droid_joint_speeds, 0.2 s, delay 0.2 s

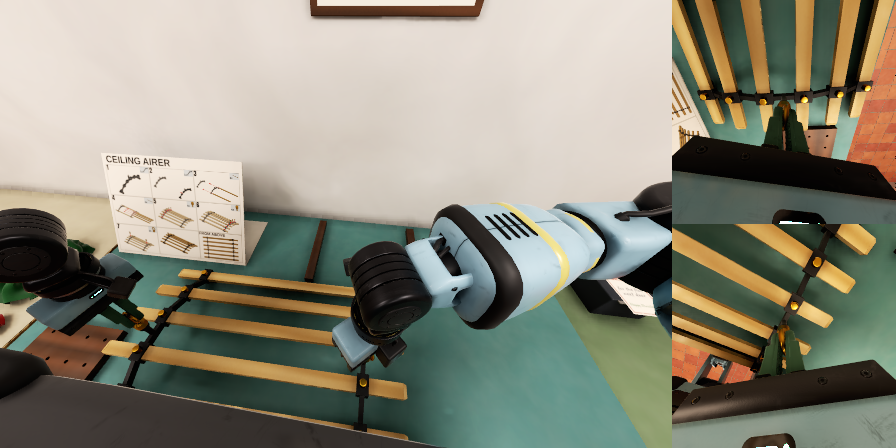R joints 114 17 -97 127 87 -83 68, 305 -24 143, 0 0 -100, 66 -75 0, 7. L joints 94 97 -79 135 87 -84 -67, 298 417 144, 0 0 -100, -96 27 0, 6. Torso joints 445. Base. Head 8 44. Camera 173 11 562, 71 10 -69, 14 -99 0

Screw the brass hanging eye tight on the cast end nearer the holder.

[0.02, 0.00, 0.01, 0.00, 0.02, 0.00, 2.08, 1.00, -0.06, 0.02, 0.08, 0.01, 0.02, 0.01, -2.09, 1.00, -0.004, 0.000, 0.000, 0.00, 0.00, 0.00]
